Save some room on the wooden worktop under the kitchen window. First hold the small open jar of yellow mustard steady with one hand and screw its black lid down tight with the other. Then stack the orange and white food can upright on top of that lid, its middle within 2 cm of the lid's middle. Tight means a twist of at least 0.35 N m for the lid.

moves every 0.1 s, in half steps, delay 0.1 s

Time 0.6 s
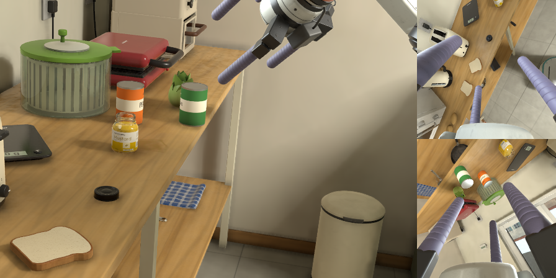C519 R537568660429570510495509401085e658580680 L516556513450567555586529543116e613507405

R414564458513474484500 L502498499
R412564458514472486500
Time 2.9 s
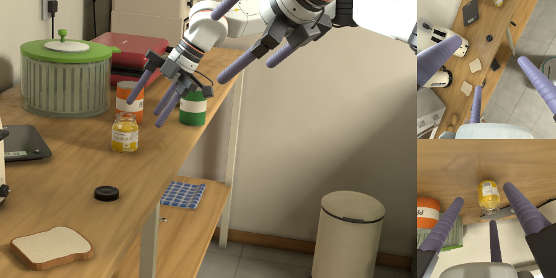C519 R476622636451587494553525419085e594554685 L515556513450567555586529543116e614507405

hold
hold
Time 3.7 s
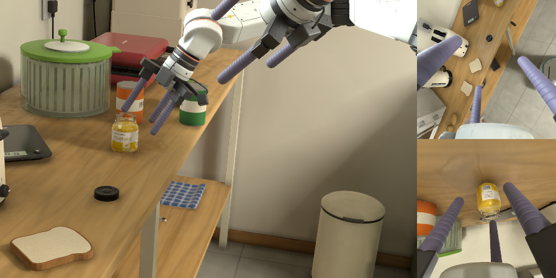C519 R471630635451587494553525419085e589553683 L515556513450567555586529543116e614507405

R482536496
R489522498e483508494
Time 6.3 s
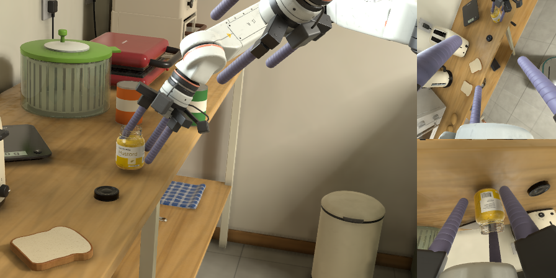C519 R474634600451587494553525419069e571552673 L515556513450567555586529543116e614507405

R506512487
R503506497
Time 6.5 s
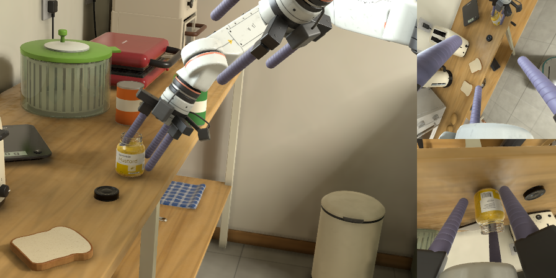C519 R475636598450587494553525419069e570552672 L515556513450567555586529543116e614507405

hold
hold
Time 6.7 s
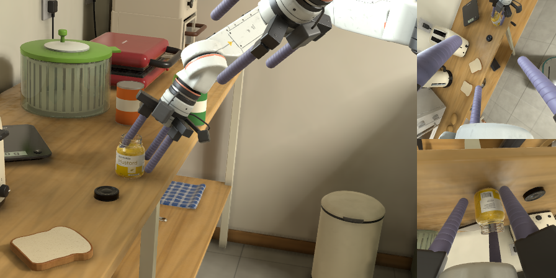C519 R474636598450586494553525419069e570552672 L515556513450567555586529543116e614507405

hold
R502500499500500500514 L502500499500500500460
L502498499500500500460
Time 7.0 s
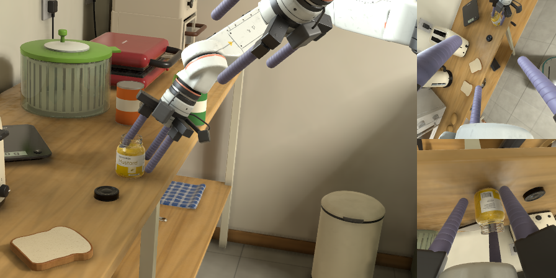C519 R474636598450586494553525419069e570552672 L515556513450567555586529543116e614507405

L502498499500500500460
hold
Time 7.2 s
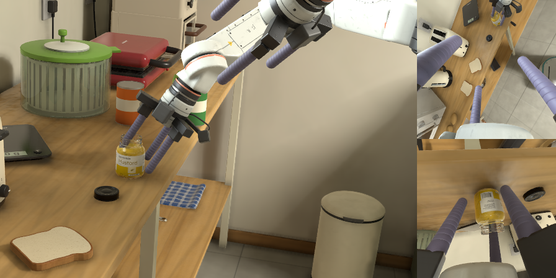C519 R474636598450587494553525419083e570552672 L515556513450567555586529543107e614507405

L504498499500500500478
hold
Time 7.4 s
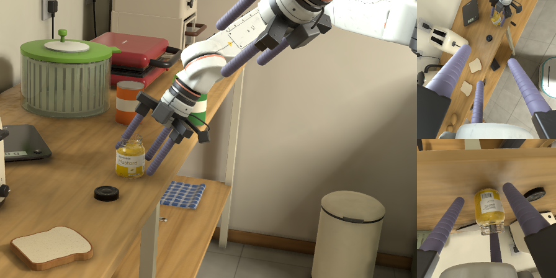C519 R474636598450587494553525419083e570552672 L515556513450567555586529543076e614507405

R504496499 L503500501
R509488501 L501506508497500503500
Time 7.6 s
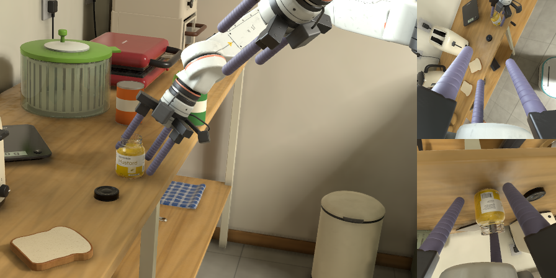C519 R474636598450586494553525419083e570552672 L515556513450567555586529543073e613507405

R515476501 L500518522494502507500
R524458502502498499500 L495534543490504508500
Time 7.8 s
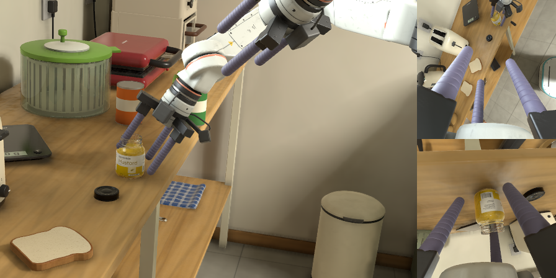C519 R475635598450586494553525419083e571552673 L515557514449567554585531542073e612505407

R530442500504494499500 L491548561485506512500
R522442492511482494500 L491558572481506513500
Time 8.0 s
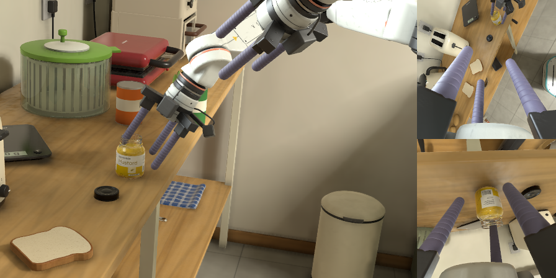C519 R478630598450587494554526420083e574550675 L514562520448568552585535539073e607501413

R509448479518468491500 L489560574481506513500
R494458468523454487500 L489556568483506513500
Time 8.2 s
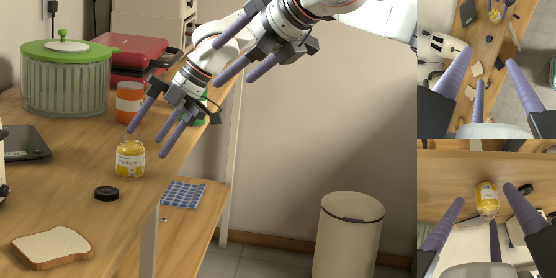C519 R480623597453588494562528427083e572547674 L513569528446569548584542534073e600495424

R485468461527446486500 L490550559483504513500
R481472456529442485500 L491546555485504512500
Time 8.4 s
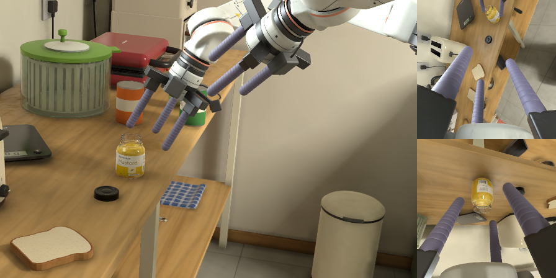C519 R479620594459591494576531443083e567544669 L511575536444570545583548529073e595492433

R481472456526438484500 L492546554485504510500
R479472456524436485500e447440432 L494544553485504510500
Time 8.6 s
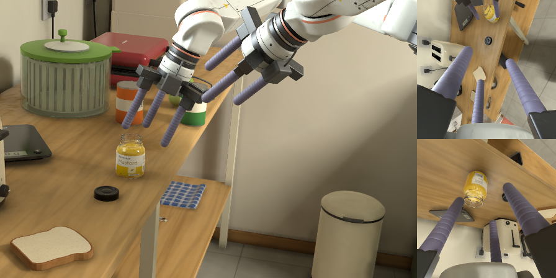C519 R476617589466594495588531465083e561539663 L510581542442570541581553525073e589491442

R478474459522436485500e452420422 L495542555486506509500
R479472461519440487500e458432422 L494540551486506509500
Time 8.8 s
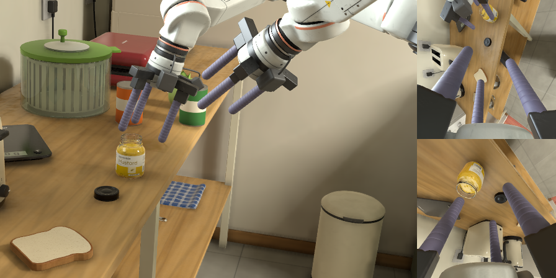C519 R474614584473596496596527491083e556530655 L509586549440570538580557520073e584491450

R482474462514442486500e461462431 L494540547486504507500
R482476464513442484500 L494538547488504507500
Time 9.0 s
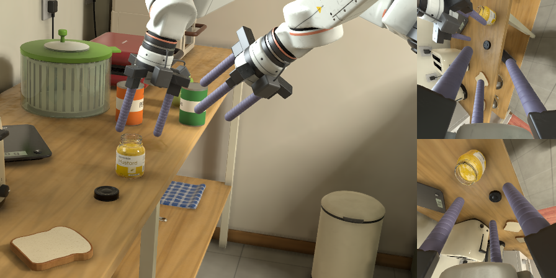C519 R471612580479598497597521514083e552525648 L508591554439571535578560515073e580492459

R482478464511442485500 L495538549488504507500e462526565
R482482464510444486500 L493540550486504507500e456544553
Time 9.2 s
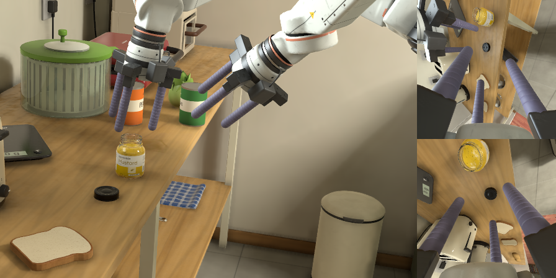C519 R469609576486599498592514536083e548524641 L507595560438571533577563510073e576494466

R482484464508444486500 L493540550486506507500e450558544
R483492466506446487500 L492544554484506508500e447568546
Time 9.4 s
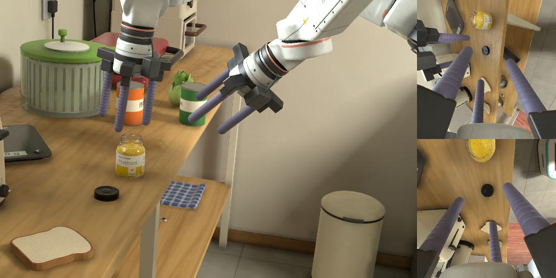C519 R467608573492600498583508556083e545523634 L506600566436571530576565505073e571500471

R487514471505454490500 L490554566480506510500e441588560
R492540479504466492500 L488564577478506510500e448594577
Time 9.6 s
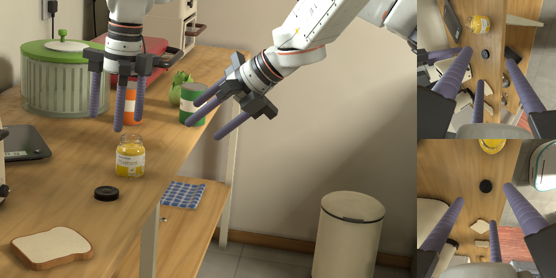C519 R464608569497600499570502571083e542524628 L504606572435571526574568499073e565509478

R496566491500482496500 L484566578478508510500e469576595
R501578497 L477560569482506509500
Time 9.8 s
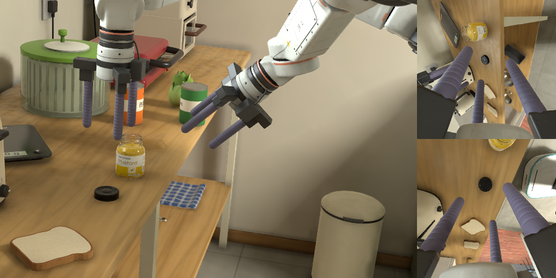C519 R463613567500600500562500578083e540528625 L502613581433571522571569491073e561517489

R504576500 L465550554487504505500e487564569
R503564497 L454542536493504503500e478584532
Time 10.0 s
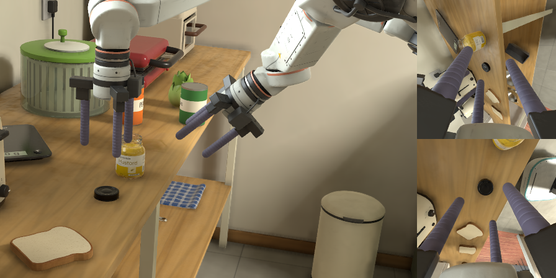C519 R463623567501600500561500579083e538532625 L499620589432571518569570485073e560524497

R502546495 L448536520e477586507
R502526495 L452528507501500502500e484570504
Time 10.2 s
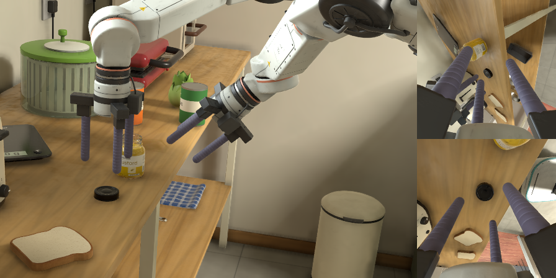C519 R464630567501600500562500579083e538535624 L494625593432571517569570482073e558533498

L465516503
R504498500 L482506503
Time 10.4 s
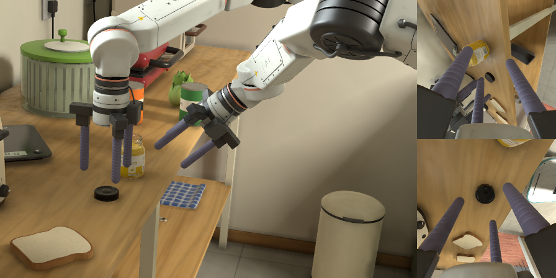C519 R463632566500600500562500579083e537536624 L488628593432571517569570483073e557538499

L494500500
hold
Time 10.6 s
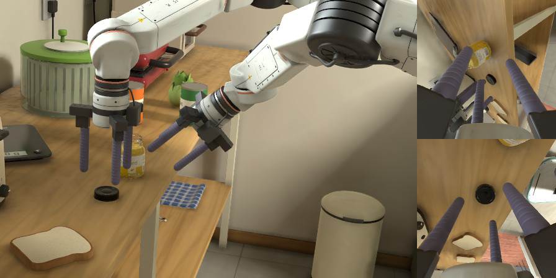C519 R463632567500600500562500579083e538536624 L487629594431571517569571482073e557539499

hold
hold
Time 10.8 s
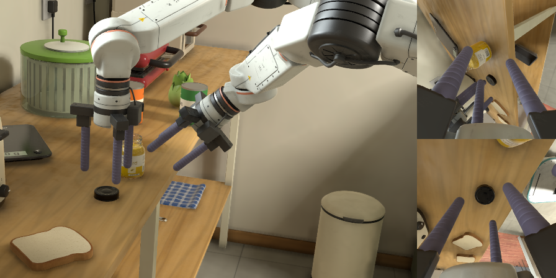C519 R463632567500600500562500579083e538536624 L487629594431571517568571482073e557539499

hold
hold
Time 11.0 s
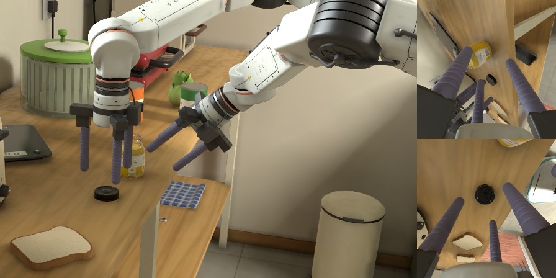C519 R463632567500600500562500579083e538536624 L486629594431571517568571483073e557539499

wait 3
L503494497
hold
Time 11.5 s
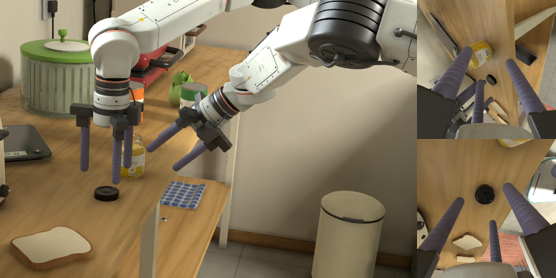C519 R463632567500600500562500579083e538536624 L486629594431571517568571483073e557538499

hold
hold
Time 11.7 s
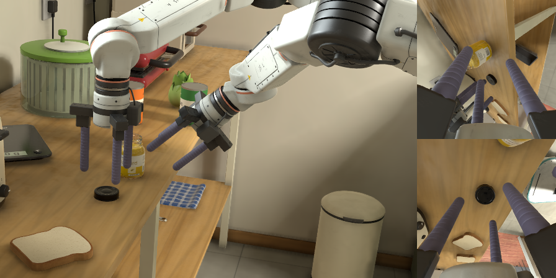C519 R463632567500600500562500579083e538536624 L486628594431571517568571483073e557538499

R502512499 L496504500
R500528500 L485510501e494536500
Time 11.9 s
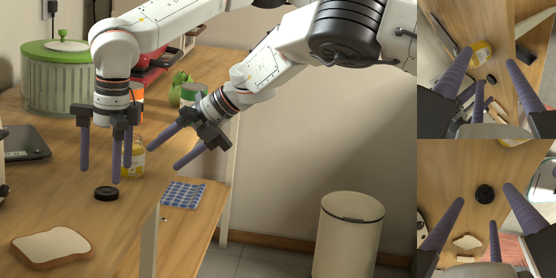C519 R463632567500600500562500579083e537537624 L486628594431571517568571483073e557539499

R497540499 L474518505e492556501
R497542499 L466524506
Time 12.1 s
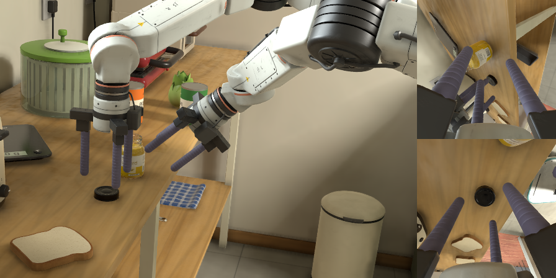C519 R463636567500600500562500579083e537539623 L484630594431571517568571483073e556544499

R501532497 L467520508
R504516499 L472510506
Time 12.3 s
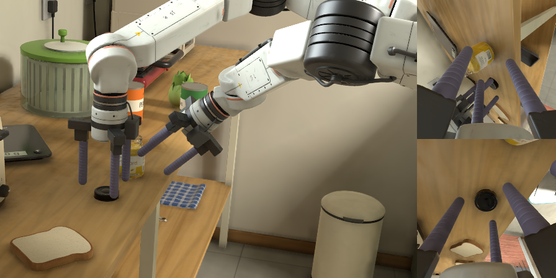C519 R462642567501600500562500579083e536542623 L479633595431571517569571483073e556548501

R504504499 L484504504
R504498499 L492500501
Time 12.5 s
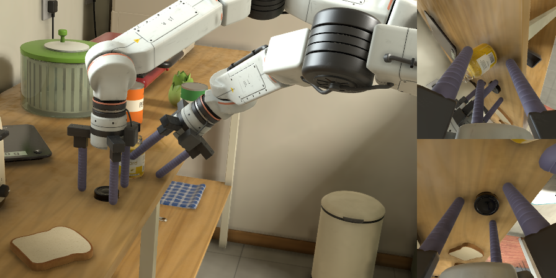C519 R463643567500600500562500579083e536542623 L476635596431571517569571483073e556550502

hold
L499496498
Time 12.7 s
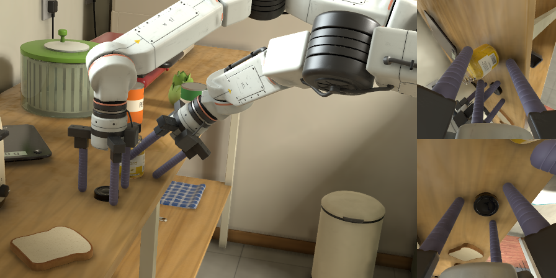C519 R463643567500600500562500579083e536542623 L476635596431571517569571483073e556550503

hold
hold
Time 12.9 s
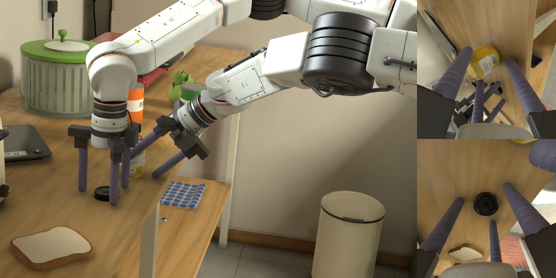C519 R463643567500600500562500579083e536542622 L475635596431571517568571483073e556550503

R504498499502500499463 L502498499500500500485
hold
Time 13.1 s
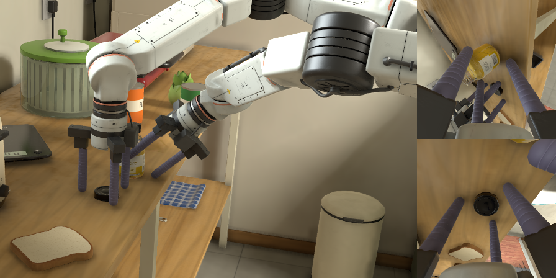C519 R463643567500600500562500579083e536542622 L475635596431571517568571483073e556550503

hold
hold
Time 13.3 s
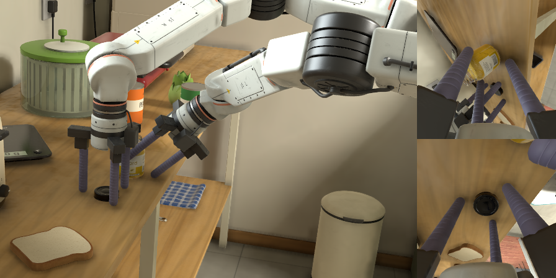C519 R463643567501600500562499579059e536542622 L475635596431571517569571483068e556551503

hold
R502494499
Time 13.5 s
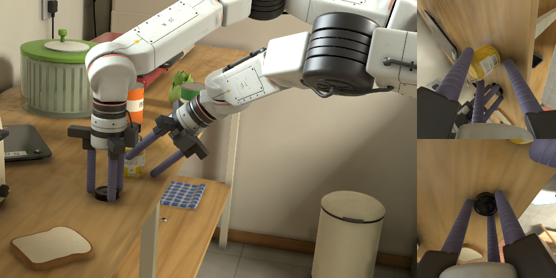C519 R463643567501600500562499579049e536542622 L475635596431571517568571483062e556551503

R503484501
R503472503
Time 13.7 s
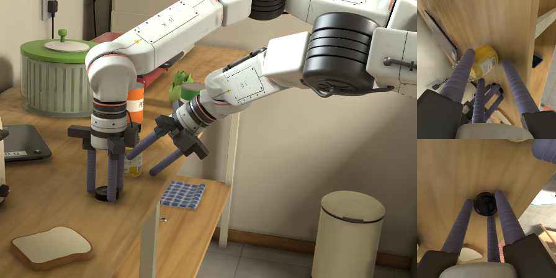C519 R463643567501600500562499579049e536541622 L475635596431571517568571483061e556550503

R503450507
R504430509 L502498499500500500506
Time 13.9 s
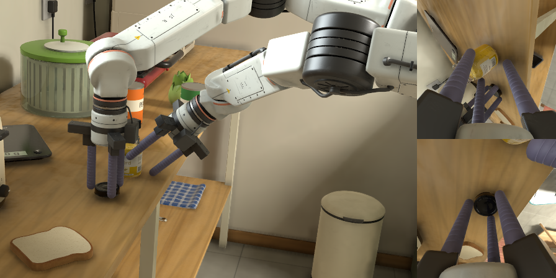C519 R463639568501600500562499579049e537539624 L475635596431571517568571483061e556550503

R507416514
R508416522
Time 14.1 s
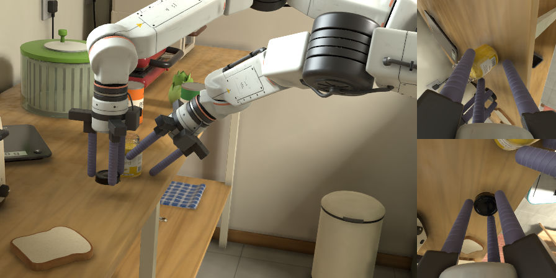C519 R463631569500600500562500579049e538534626 L475635596432571517569571483061e556551503

R511428536500500500500 L504498499
R517444551
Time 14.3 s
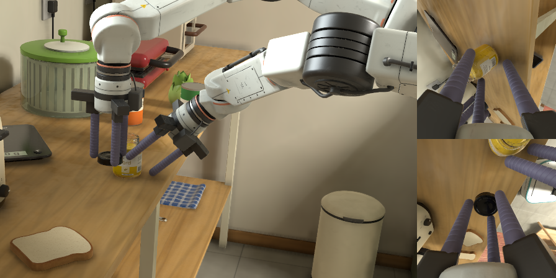C519 R464621572500600500562500579049e541530630 L475635596431571517569571483061e556551503

R523464566
R524482574
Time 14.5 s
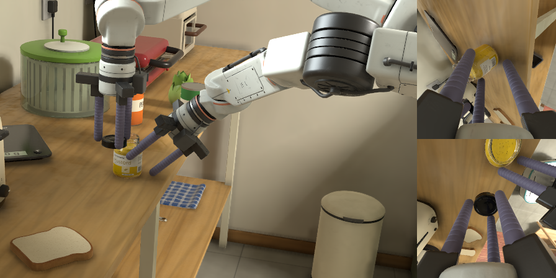C519 R465616579500600500562500579049e545527636 L475635596431571517569571483061e556551503

R524496574
R523506566
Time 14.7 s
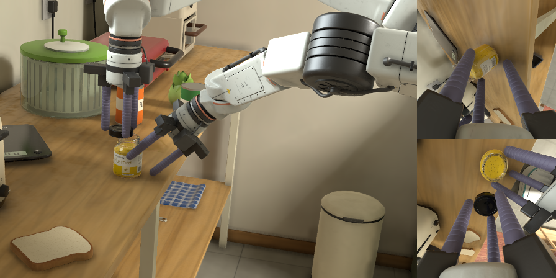C519 R468615587500600500562500579049e548527643 L475635596431571517569571483061e556551503

R518512549
R512516532
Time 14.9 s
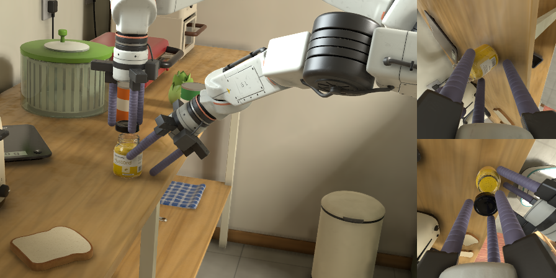C519 R470616594500600500562500579049e551528647 L475635597431571517569571483061e556551503

R506516515
R503512503
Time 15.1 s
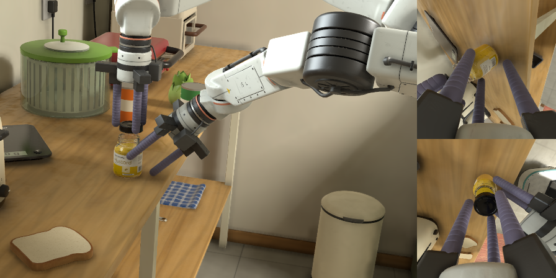C519 R471619597500600500562500579049e551528648 L475635597431571517569571483061e556551503

hold
hold
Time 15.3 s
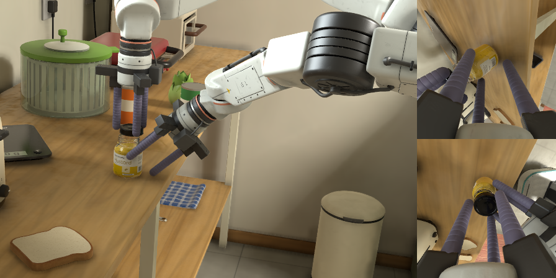C519 R471620598500600500562500579049e551529648 L475635596431571517569571483061e556551503

hold
hold
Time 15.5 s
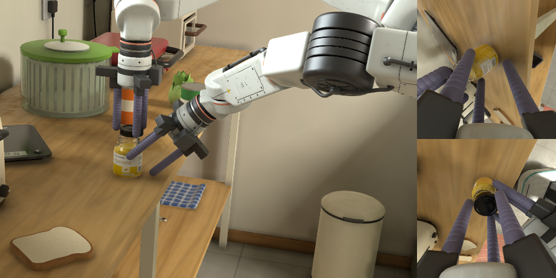C519 R471620598500600500562500579049e551529648 L475635596431571517569571483061e556551503

hold
R499498498
R497500499
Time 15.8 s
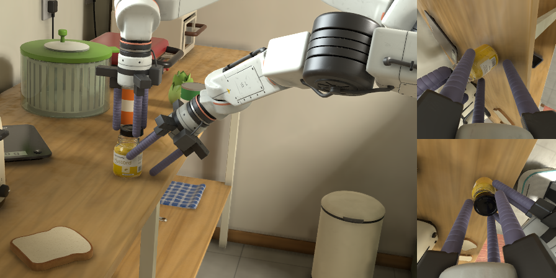C519 R471620598500600500562500579049e551529648 L475635596431571517569571483061e556551503

R497504499
R497506499
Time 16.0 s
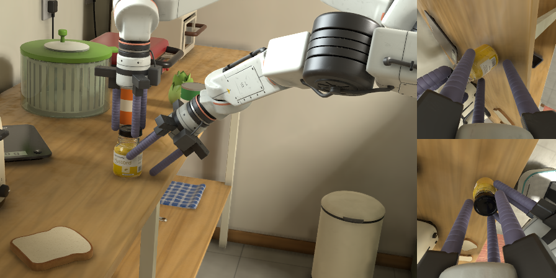C519 R470621598500600500562500579049e551529648 L475635596431571517569571483061e556551503

R500508500
R502510499
